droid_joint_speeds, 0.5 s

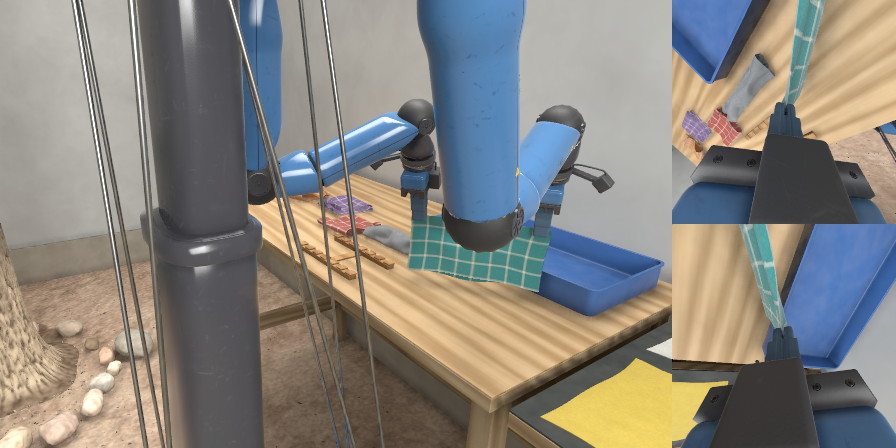R joints -18 13 98 6 -92 -104, 550 -36 158, 28 20 -94, 78 52 35, 3. L joints -19 -9 124 -17 -102 -42, 411 166 158, 30 20 -94, -78 -51 -35, 3. Torso joints 766. Base. Camera -299 -580 478, 52 79 -32, 84 -55 1

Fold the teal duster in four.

[0.00, -0.03, -0.02, 0.00, 0.05, -0.01, 0.94, -0.02, -0.03, -0.04, 0.00, 0.06, 0.04, 0.94, 0.000, 0.000, 0.000, 0.000]
